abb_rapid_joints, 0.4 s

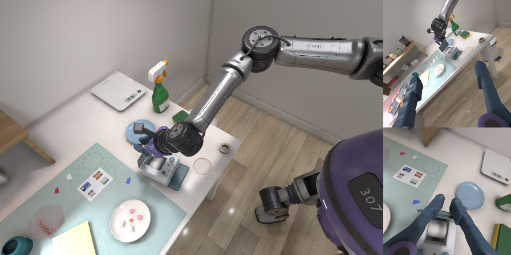R joints 86 28 -106 72 -140 69 96, 713 -285 140, 63 -42 -66, -55 -83 0, 12. L joints 17 39 -6 135 -102 67 -35, 425 142 299, 45 -82 -36, -88 -33 -34, 100. Torso joints 204. Camera 616 71 695, -11 -58 -81, -99 15 2
T_ROB_R: MoveAbsJ [86.2,27.6,-106.4,71.8,-139.5,69.3,96.3], vmax, fine, tool0;
T_ROB_R: g_MoveTo 12.3;
T_ROB_L: MoveAbsJ [17.2,38.7,-5.9,134.5,-101.9,66.7,-35.4], vmax, fine, tool0;
T_ROB_L: g_MoveTo 100.0;
Set_torso [204.3];

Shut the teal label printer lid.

T_ROB_R: MoveAbsJ [86.5,28.1,-109.8,82.1,-143.3,75.0,105.8], vmax, fine, tool0;
T_ROB_L: MoveAbsJ [18.4,38.8,-5.9,134.6,-101.6,67.2,-34.5], vmax, fine, tool0;
Set_torso [198.3];
